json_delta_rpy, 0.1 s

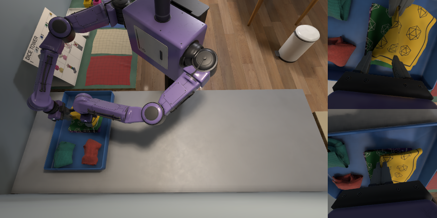R 609 -207 867, -10 9 -99, -67 -74 0, 5. L 537 -115 853, 15 -17 -98, -76 -65 0, 58. Base. Camera 519 434 1757, -30 -29 -91, -67 75 -1

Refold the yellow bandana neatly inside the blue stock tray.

{"right": {"grip": 0.00}, "left": {"position": {"x": 1.6, "y": -0.3, "z": -0.7}, "grip": 0.66}}
